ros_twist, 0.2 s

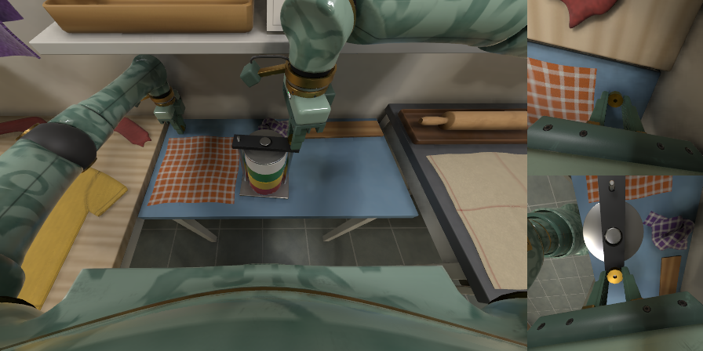R 409 -68 218, 0 0 -100, 99 12 0, 24. L 637 305 15, 0 0 -100, 100 -1 0, 24. Base. Camera 160 -1 506, 48 0 -88, -1 -100 0

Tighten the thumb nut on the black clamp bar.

right_twist: {linear: {x: 0.000, y: 0.000, z: 0.000}, angular: {x: 0.00, y: 0.00, z: -0.09}}
right_gripper: {position: 0.000}
left_twist: {linear: {x: 0.000, y: 0.000, z: 0.000}, angular: {x: 0.00, y: 0.00, z: 0.00}}
left_gripper: {position: 0.014}
cmd_vel: {linear: {x: 0.000, y: 0.000}, angular: {z: 0.00}}
